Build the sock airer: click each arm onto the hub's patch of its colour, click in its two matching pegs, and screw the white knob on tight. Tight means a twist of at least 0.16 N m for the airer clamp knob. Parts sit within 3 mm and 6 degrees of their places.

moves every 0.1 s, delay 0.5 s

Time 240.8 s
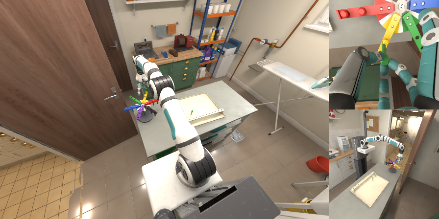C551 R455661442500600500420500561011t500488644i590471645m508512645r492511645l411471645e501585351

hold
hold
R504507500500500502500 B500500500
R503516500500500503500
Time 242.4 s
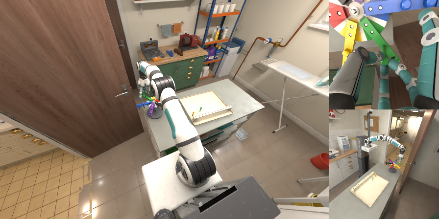C551 R456673442495600500421497561011t500487644i590471645m509512645r492511645l411471645e499587351

R502516498
R503513498
R503510498
R503511498
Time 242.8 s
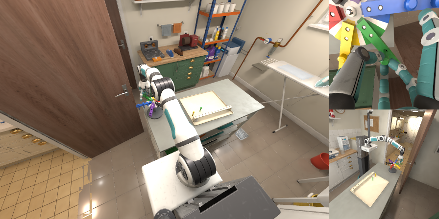C551 R456680442495600500421497561011t500488644i590471645m509512645r492511645l411471645e499589352

Rt500529477m483477480r516477480
hold
R504510498499500500500
hold
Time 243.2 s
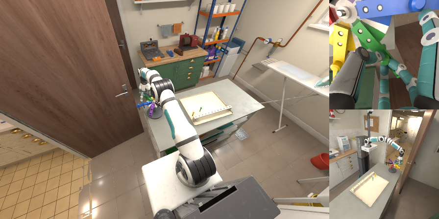C551 R456686443495600500421496561011t500488644i590471645m509512645r493511645l410470645e498592353

hold
R504507498t500522484m487481486r512482486
R503504499t500508495m495493496r505493496
R503501499t500499500m500499500r500500501l500499500
R503499499m500501500r500501500l499500500
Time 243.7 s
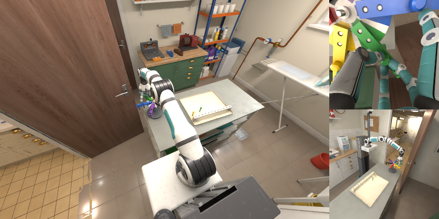C551 R456686443495600501421496561011t500488644i590471645m509513645r493511645l410470645e498592354

R503498499r500501500l499500500
R503496499t500500499m500500499r499500499
R505488498t500498499m501502499r498502499
R509479497500499500500t500493500i508498496m503504499r495505499l492498495
